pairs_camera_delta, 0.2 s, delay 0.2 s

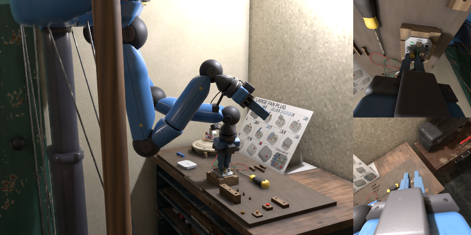R 284 -12 1304, 78 61 13, -1 23 -97, 14. L 188 191 1602, -7 89 46, -94 10 -32, 15. Base. Camera 638, -2 -97 -23

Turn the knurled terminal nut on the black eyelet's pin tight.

R: position x=+1 y=+0 z=+0 | L: position x=-4 y=+1 z=-4 rotation rx=-1.1 ry=-51.7 rz=-11.8 grip=-1 | base forward=+0 left=+0 turn_left=+0.0
